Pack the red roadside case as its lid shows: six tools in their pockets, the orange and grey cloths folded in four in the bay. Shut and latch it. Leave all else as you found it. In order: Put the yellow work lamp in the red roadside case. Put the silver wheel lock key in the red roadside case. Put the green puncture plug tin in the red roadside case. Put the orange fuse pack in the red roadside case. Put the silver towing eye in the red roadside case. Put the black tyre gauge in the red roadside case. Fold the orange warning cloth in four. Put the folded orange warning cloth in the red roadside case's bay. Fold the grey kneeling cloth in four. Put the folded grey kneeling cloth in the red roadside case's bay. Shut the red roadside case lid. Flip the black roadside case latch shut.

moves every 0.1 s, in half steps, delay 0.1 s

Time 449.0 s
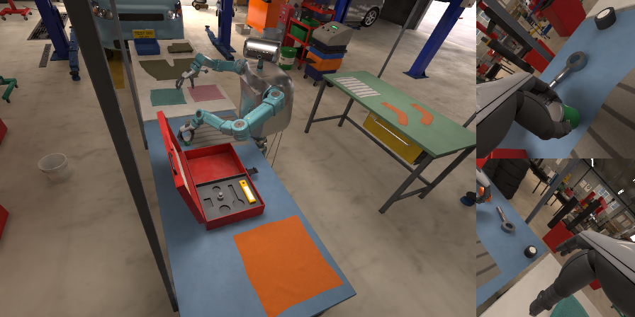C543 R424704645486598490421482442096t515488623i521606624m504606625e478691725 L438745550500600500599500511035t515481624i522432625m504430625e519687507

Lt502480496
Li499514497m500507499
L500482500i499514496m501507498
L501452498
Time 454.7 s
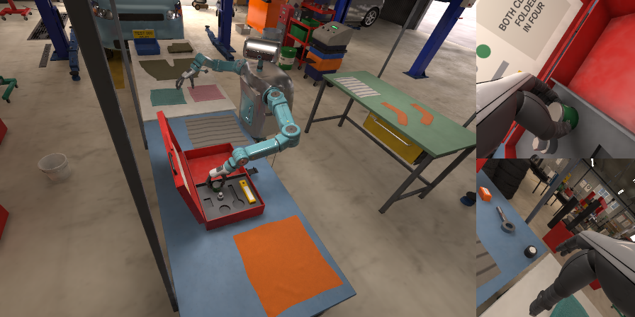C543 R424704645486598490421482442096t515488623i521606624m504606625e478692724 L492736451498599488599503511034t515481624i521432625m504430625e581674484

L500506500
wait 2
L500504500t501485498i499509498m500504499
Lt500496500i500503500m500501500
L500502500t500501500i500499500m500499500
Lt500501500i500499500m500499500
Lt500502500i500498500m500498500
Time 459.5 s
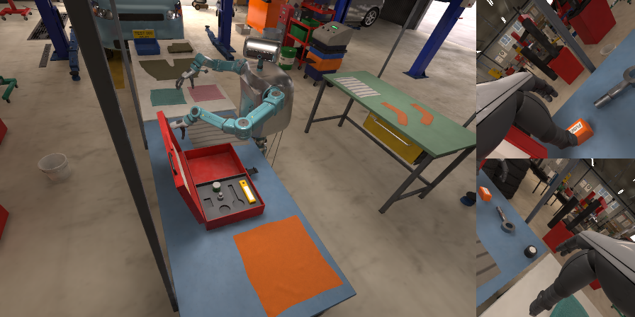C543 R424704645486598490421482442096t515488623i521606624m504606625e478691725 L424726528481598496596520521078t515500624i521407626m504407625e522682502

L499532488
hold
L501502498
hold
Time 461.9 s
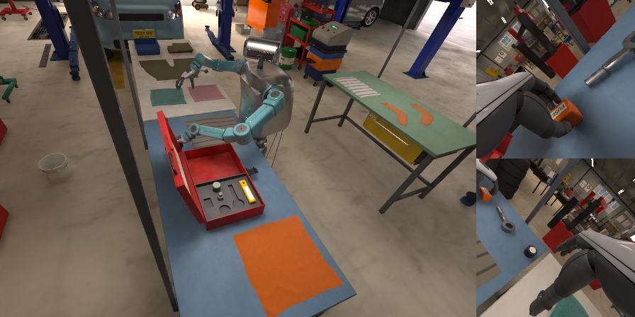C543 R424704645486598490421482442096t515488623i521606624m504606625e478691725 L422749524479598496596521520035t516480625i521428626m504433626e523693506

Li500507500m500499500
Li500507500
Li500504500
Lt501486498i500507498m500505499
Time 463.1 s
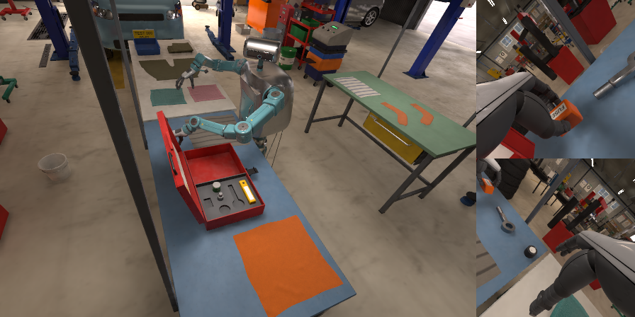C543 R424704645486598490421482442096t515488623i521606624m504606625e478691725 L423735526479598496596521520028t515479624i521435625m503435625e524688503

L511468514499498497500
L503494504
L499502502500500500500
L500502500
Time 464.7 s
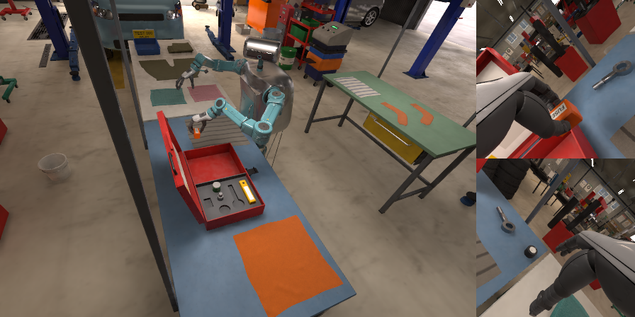C543 R424704645486598490421482442096t515488623i521606624m504606625e478691725 L459710527479598495594522525028t515479624i521435625m503435625e545675488

L584494421501496498500
L582494420
L578496418
L575498415499496497500
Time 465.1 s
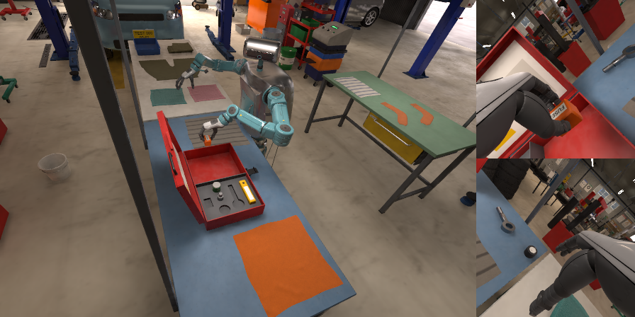C543 R424704645486598490421482442096t515488623i521606624m504606625e478691725 L476709510480598495594521527028t515479624i521435625m503435625e570673484

L567498408
L558502401500496500500
L543506394500496500500
L530510390500496500500
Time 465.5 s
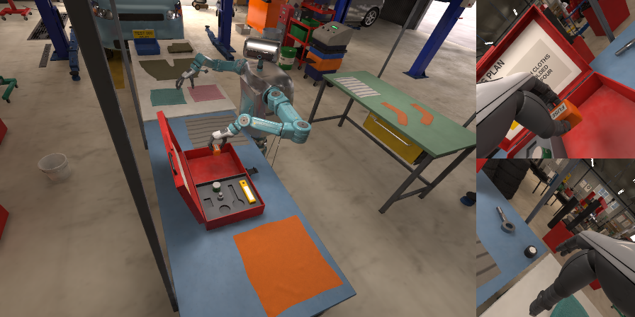C543 R424704645486598490421482442096t515488623i521606624m504606625e478691725 L489709490480598494593521530028t515479624i521435625m503435625e591668487

L515514389500496500500
L504516388
L492518389498496499500
L485518390
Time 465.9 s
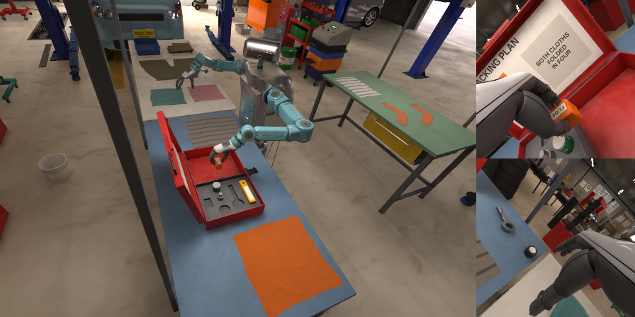C543 R424704645486598490421482442096t515488623i521606624m504606625e478691725 L491712467480598494593521532028t515479624i521435625m503435625e595668488

L481520390
L481522390500496500500
L481524390e433514487
L481528397498496499500
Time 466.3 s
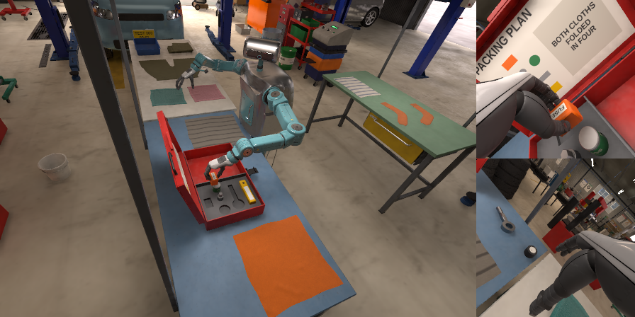C543 R424704645486598490421482442096t515488623i521606624m504606625e478691725 L487716444481598494592520534028t515479624i521435625m503435625e585671485

L484544419
L489562446
L494568472
L498560490
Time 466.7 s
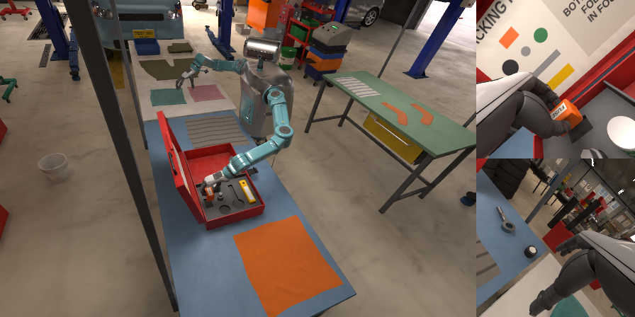C543 R424704645486598490421482442096t515488623i521606624m504606625e478691725 L484726429481598494591520535028t515479624i521435625m503435625e571675484

L501536498
hold
hold
hold
L499502502492500503500
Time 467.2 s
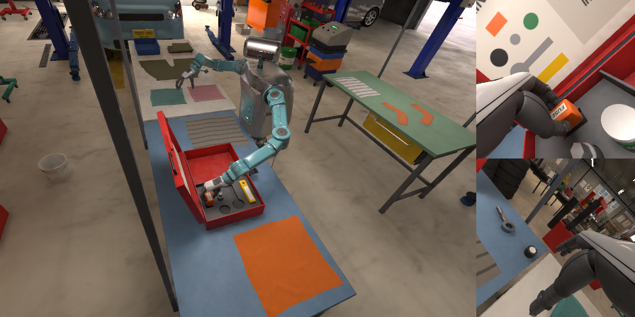C543 R424704645486598490421482442096t515488623i521606624m504606625e478691725 L484733429481598493591520535028t515479624i521435625m503435625e569679484

L498504504479500505500t503469490i499518494m501509497
L497508505479502505500
L498510504
L499512502
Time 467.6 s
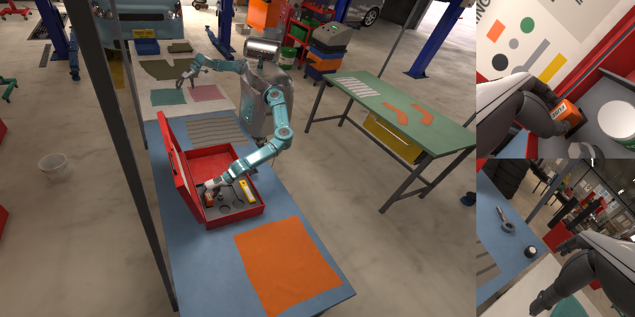C543 R425704645486598490421482442096t515488623i521606624m504606625e478691725 L483733429478596483591526532028t515478624i520435625m504435625e573678484

L502508505
L502504510
L505502509
L501504503507500495500
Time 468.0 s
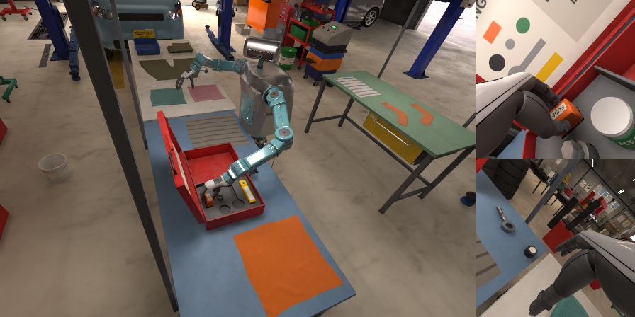C543 R424704645486598490421482442096t515488623i521606624m504606625e478691725 L483735430478596482591527532028t515478624i520435625m504435625e573679484

L496508494516500490500
L494510490520500487500
L494510490520500487500
L496504494513500491500
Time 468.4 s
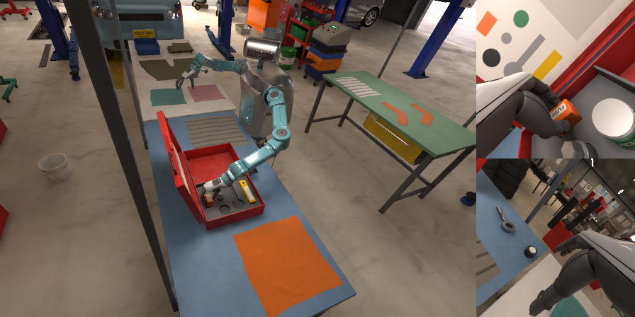C543 R424704645486598490421482442096t515488623i521606624m504606625e478691725 L483736429483598490592519533028t515478624i520435625m504434625e568680485

L497500496
hold
hold
hold
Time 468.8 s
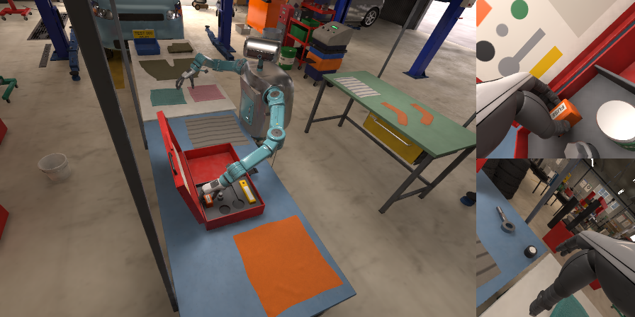C543 R425704645486598490421482442096t515488623i521606624m504606625e478691725 L483737429487599496593513534028t515478624i520435625m504434625e563681485

R475516474502506496500t500501500 Lt502483496i500511497m500505498
R449532446504510493500t500507502i500496501m500497500 L500498500t500498500i500501500m500501500
R433542427504514491500t500502501i500498501m500498500 L500498500t500501500i500499500m500499500
R430542425505514494500m500497500 L504494500t500501500i500498500m500498500
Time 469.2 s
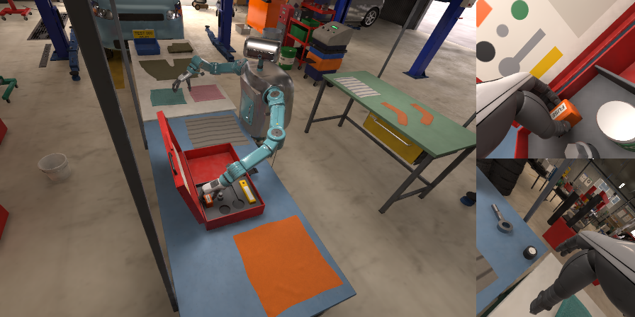C543 R418708638489599492417486445096t515491624i521603625m504605625e473695717 L483737429487599496593513534031t515480625i520434626m504434625e563681485

R428544424505516494500m500499500 L506484501t500501500i500498500m500498500
R427546422505516494500 L505478503t500502500i500498500m500497500
R427546422504516491500 L504470502t500506500i500491500m500492500
R428546424504516493500 L504460502t500510500i500486500m500487500e514476498
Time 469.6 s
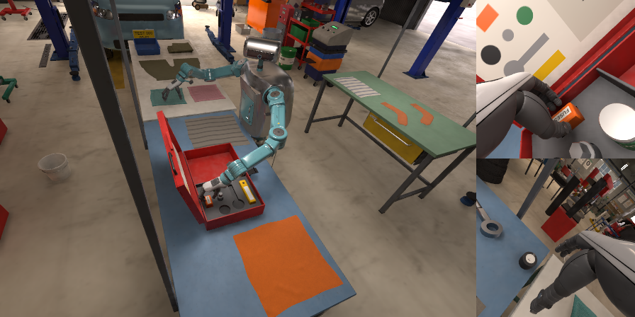C543 R403717623495600496411493454096t515490624i521604625m504604625e463700696 L484733429487599496593514534035t515481625i520431626m504431626e565679485

R431546428505516494500 L501442507t500514500i500483500m500483500
R436550435505514494500 L500434518t501509500
R457554456 L497448552
R479556479 L494468584501502498500
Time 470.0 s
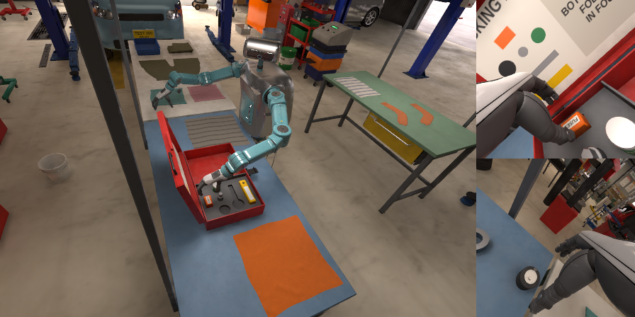C543 R389727609501600500407501463096t515490624i521604625m504604625e457698674 L484722432487599496593514535065t515494625i521414626m504414626e568674484

R494538495499502502500 L490486607502504496500
L489494613i501500500
L488500615501504498500
L490500615501504498500
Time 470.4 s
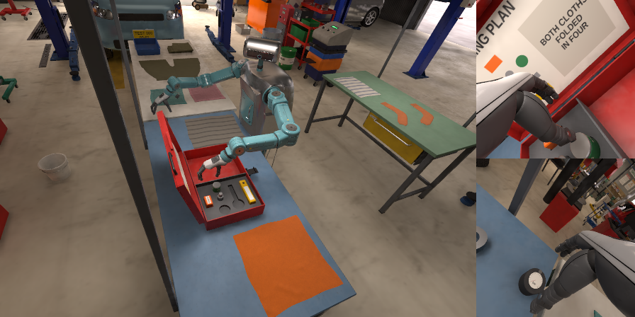C543 R388734608500600500407500464096t515490624i521604625m504604625e458700670 L482719453489599496594512533066t515494625i521413626m504413625e578671484

L488498615502504496500
L488500615
L486500614504504497500
L485500613504504497500
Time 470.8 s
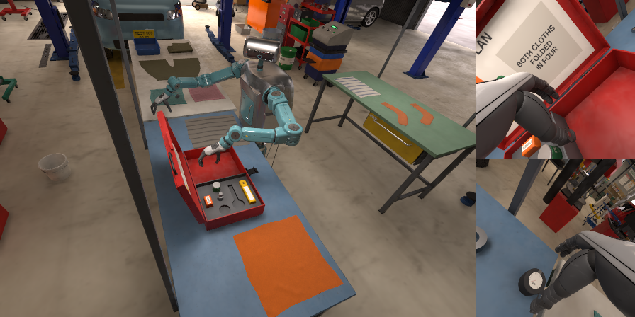C543 R388733608500600500407500464096t515490624i521604625m504604625e458700670 L481719477490599496595510531066t515494625i521413626m504413625e581671484

L477502611502504496500e462500495
L468502609
L458502604502504496500
L451506600
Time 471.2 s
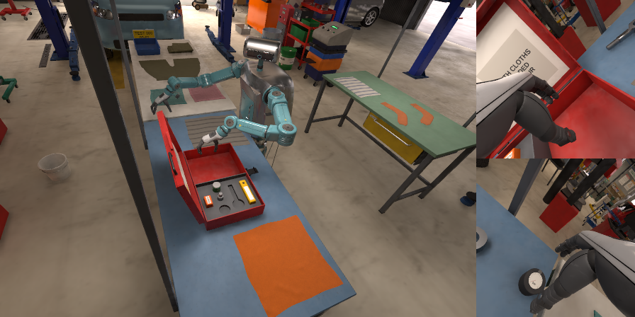C543 R388733608500600500407500464096t515490624i521604625m504604625e458700670 L476719500492600497595508529066t515494625i521413626m504413625e574672484

L438508594502504496500
L430510588e392510516
L421510579501504498500
L415510574501504498500
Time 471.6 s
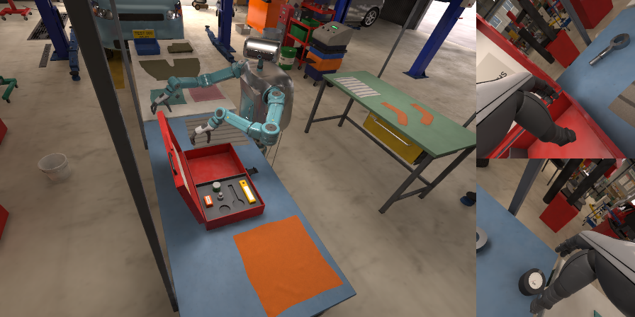C543 R388733608500600500407500464096t515490624i521604625m504604625e458700670 L463721520495600498596506526066t515494625i521413626m504413625e554674486

L410510569501504498500
L411512568501502498500
L409512567501502498500e402504559
L409512567501504498500e408502564
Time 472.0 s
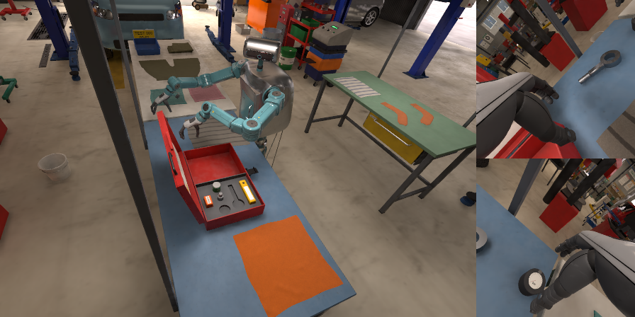C543 R388733608500600500407500464096t515490624i521604625m504604625e458700670 L445723535497600499597503524066t515494625i521413626m504413625e532677495

L409510567e414502571
L409512567501504498500
L409510567
L410512565500504500500
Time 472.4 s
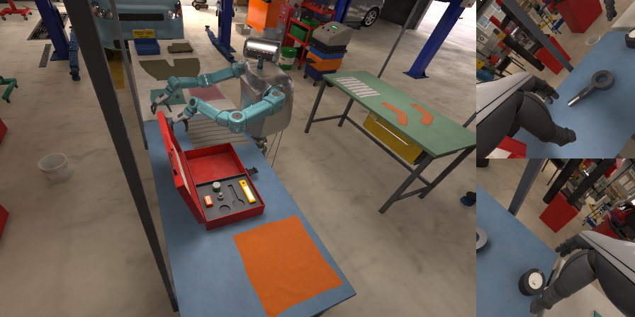C543 R388733608500600500407500464096t515490624i521604625m504604625e458700670 L426726549499600500598501522066t515494625i521413626m504413625e514677510

L411516563500504500500
L418522558
L446536538500502500500
L473546518
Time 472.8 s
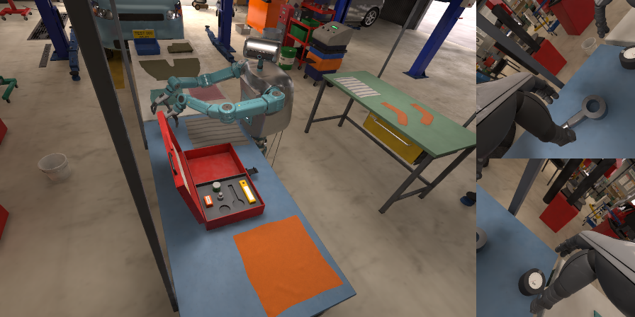C543 R388733608500600500407500464096t515490624i521604625m504604625e458700670 L410729562500600500598500520066t515494625i521413626m504413625e500679532

L490534502
L498514499
hold
hold
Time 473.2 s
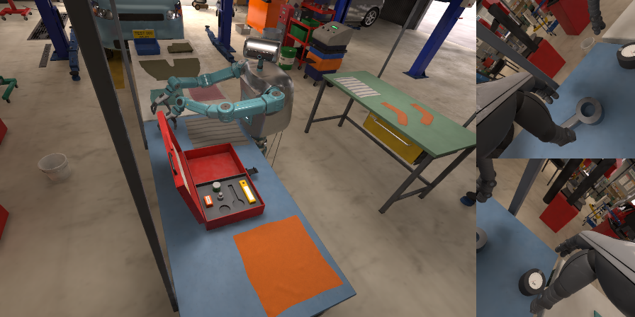C543 R388733608500600500407500464096t515490624i521604625m504604625e458700670 L408735563500600500598500519066t515494625i521413626m504413625e499682539

hold
R499524502t500507501i500494501m500495500 L495524497500502500500t500496500i500503500m500505500
R501546503 L491548496500506500500
R504556502i500495500m500495500 L493556496i500503500m500505500
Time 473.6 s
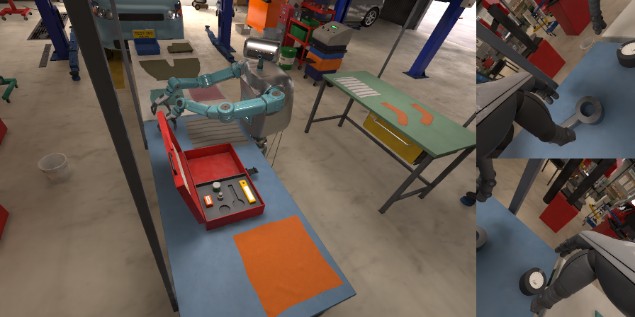C543 R388736608500600500407500464092t515494624i521600626m504601625e458701670 L407738563500600500598500518063t516493625i521414626m504415626e499682539

R502548501t500504500i500497500m500495500 L495546497t500496500i500503500m500505500
R500542500i500497499m500495500 L498542499502502501500t499496500i500504500m500505500
R500540500t500503500i500496500m500495500 L500540500m500505500
R500534500t500503500i500496500m500495500 L500536500t500496500i500504500m500506500
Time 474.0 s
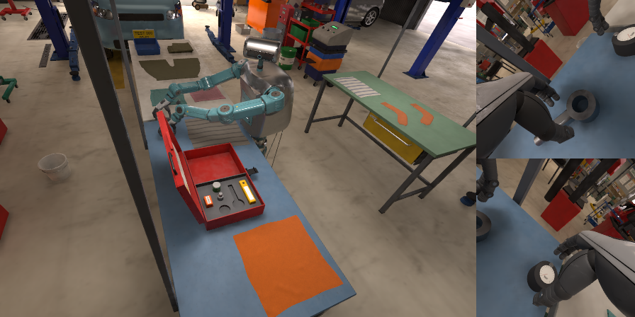C543 R388746608500600500407500464081t515499625i521595625m504595625e460705670 L406748563500600501599500516053t515488625i521418626m504421626e499688543

R502528501t500503500i500495500m500495500 L500526500t500496500i500505500m500506500
R501516503t500503500m500495500 L500514500t500496500i500506500m500506500
Rt500503500i500496500m500495500 Lt500496500i500506500m500506500
Rt500503500i500495500m500495500 Lt500496500i500506500m500506500
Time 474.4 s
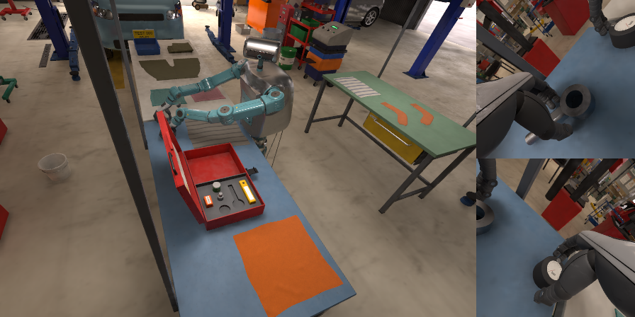C543 R388751608500600500407500464072t515503625i521590625m504589625e462707669 L406753563500600501599500516043t515484625i521424626m504428626e499690546

Ri500495500m500495500 L500500500t500495500i500507500m500506500
Rt500503500i500495500m500495500 Lt500495500i500507500m500506500
Ri500495500m500495500 Lt500495500i500507500m500506500
Rt500503500i500495500m500495500 Lt500495500i500507500m500506500
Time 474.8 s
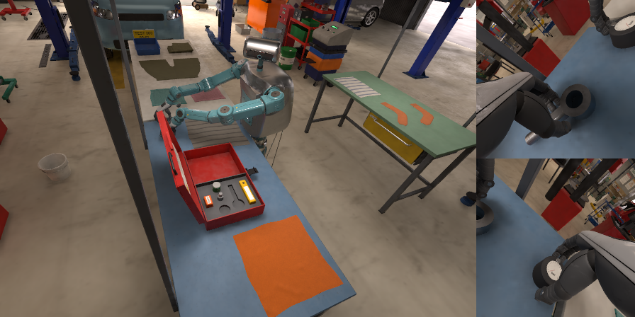C543 R388751608500600500407500464063t515506625i521584625m504583625e462707669 L406753563500600501599500516030t515479625i521432626m504435626e499690546

Rt500503500i500495500m500495500 Lt500494499i500507499m500501499
Rt500503500i500495500m500495500 Lt500494499i500502499
Rt500503500i500495500m500495500 Lt500495500
Rt500503500i500495500m500495500 Lt500501500i500501500m501500500
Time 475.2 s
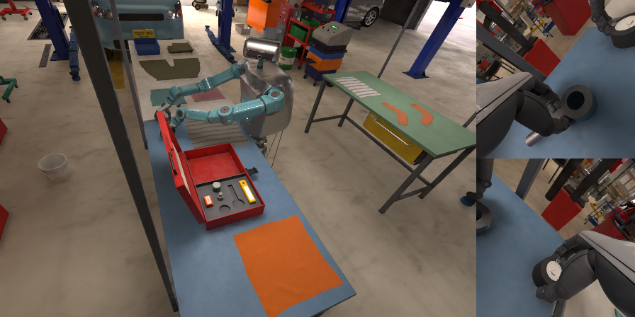C543 R388751608500600500407500464054t515509625i521578625m504577625e462707669 L406753563500600501599500516021t515473624i521437625m504437625e499690546

Rt500504500i500495500m500495500 Lt500493498i499507498m500503499
R500498500t500499500i500499500m499500500 Lt501488497i499510498m500505499
R501494498t500510499i500494499m500497499
R500488500t501522497i500487497m500494498 L500496500t501486496i500509497m500504498
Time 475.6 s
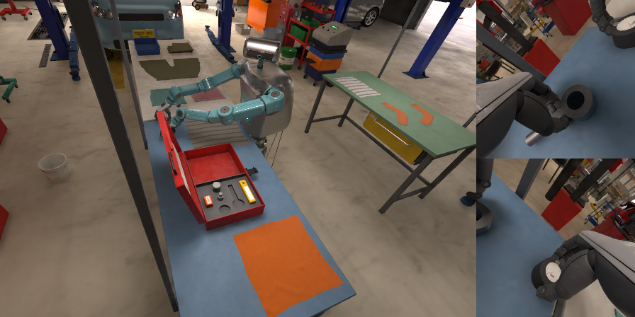C543 R388751608500600500407500464051t516509625i521575626m504575626e462707669 L406753563500600501599500516018t515472624i521439625m504438625e499690546

R500478500t502531494i500482495m501491497 L500494500t501484495i500511496m501505498e499490497
R499454502t502528495 L500486500t501482494i499512495
R505430504500498500500t502530494i499479495m500488497e486472515 L500474500t502480493i499514495m500506498
R518416518500496500500 L502450501t502477492i499516494m500508497
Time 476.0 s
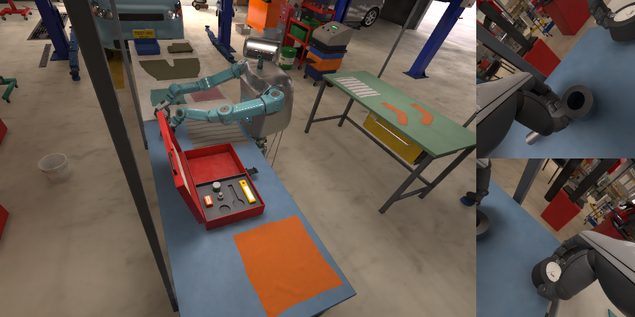C543 R388744608500600500407500464047t516512624i522574625m504574625e461705670 L406752563500600501599500516017t515471624i521440625m505438625e499689545

R534416535500492500500 L505426503500502500500t503475491i499517493m500509496
R550424552500490500500i499480495 L513426504499510502500
R562434564501486498500 L522444504500520500500t503473490i499520492m500511496
R568442571501486498500 L527464504500530500500
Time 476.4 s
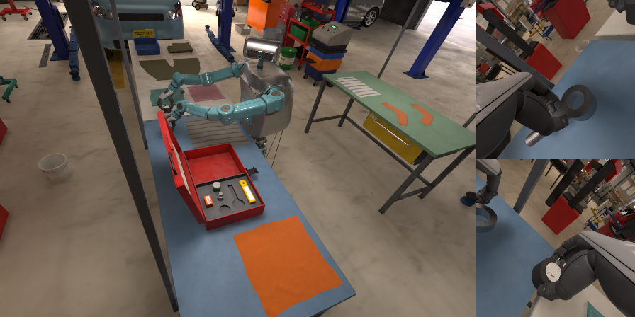C543 R396728616499600500409499459046t516512625i521573625m504573625e459702680 L408739563499600500599501511016t515471624i520440625m504439625e500684538

R564446569501486498500 L524474505500534500500
R542466545 L514486503500524500500
R518486518 L504492500
L500498500
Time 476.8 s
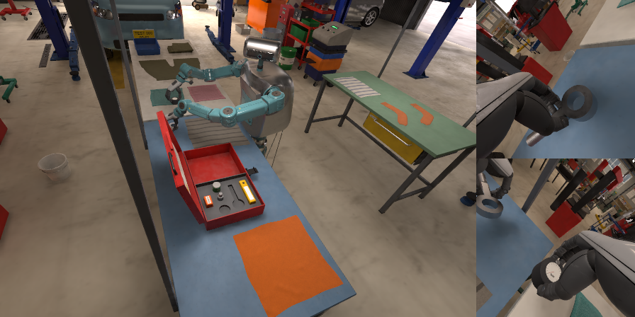C543 R407719627499600500412500452046t516512625i521573625m504573625e463700695 L412735564499600500600501493016t515471624i521441625m503440625e502683530

hold
hold
hold
R526476528500494500500 L512492504500516500500
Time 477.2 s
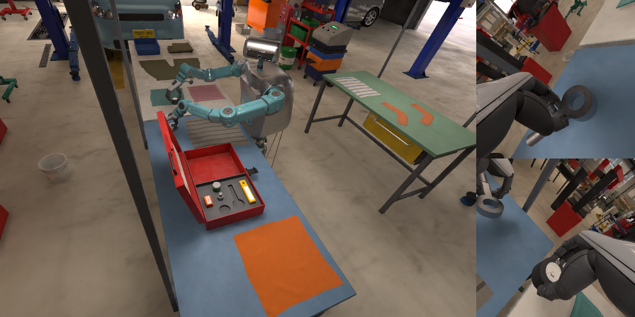C543 R407719627500600500412500452046t516512625i521573625m504573625e463700695 L412735564499600500600501493016t515471624i521441625m503440625e502683530

R555452556500488500500 L524488505500532500500e511494472
R568440571500486500500 L533486505500540500500e515494465
R567446568500486500500e528466579 L534486508500540500500
R554456558500488500500 L532490507500540500500
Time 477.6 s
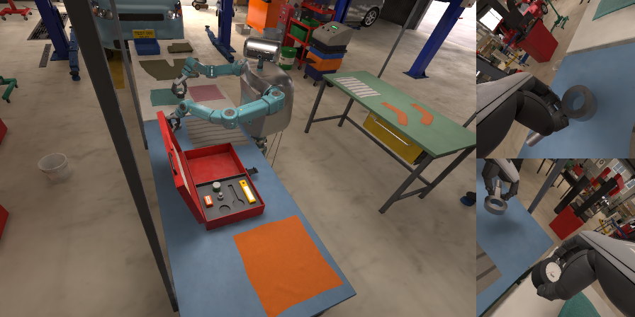C543 R417710638500600500416500446046t516512625i521573625m504573625e466697706 L417734565499600500596501471016t515471624i521441625m503440625e504683525

R541466543501490498500 L532488507500540500500
R524480523 L533488505501540498500
R509492509 L533490505501540498500
L532490507500540500500
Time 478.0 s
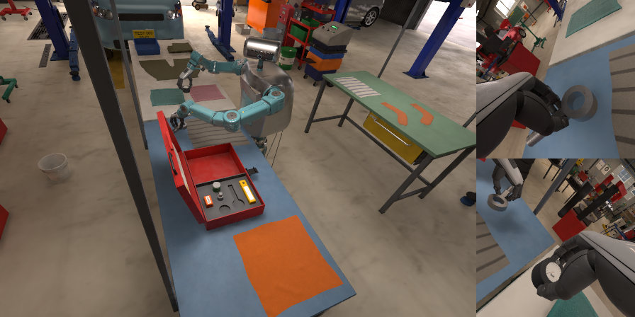C543 R424704645500600500419500441046t516512625i521573625m504573625e471692716 L424732566500600501584500445016t515471624i521441625m503440625e507683520

L532488507500540500500
L532488507500540500500
L533490505498540499500
L532490507498540499500
